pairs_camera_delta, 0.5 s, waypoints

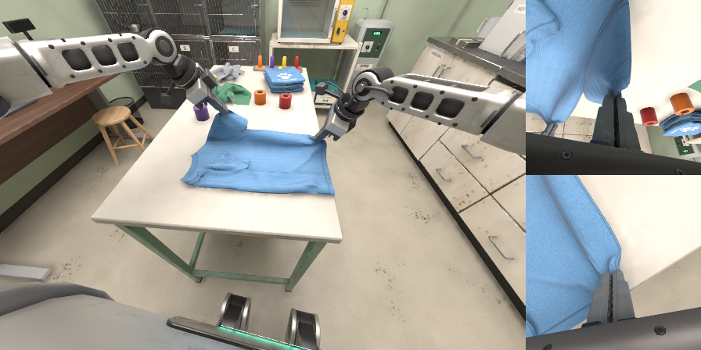R 178 -120 561, -27 35 90, 39 -81 43, 2. L -123 -204 542, 48 32 82, -24 -85 47, 2. Base. Head 11 49. Camera 1236, 0 -66 -75

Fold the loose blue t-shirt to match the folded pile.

R: position x=+1 y=+14 z=-20 rotation rx=+7.1 ry=-8.3 rz=-12.5 grip=-2 | L: position x=-4 y=+32 z=-50 rotation rx=+6.6 ry=+6.3 rz=+10.3 grip=-2 | base forward=+0 left=+0 turn_left=+0.0
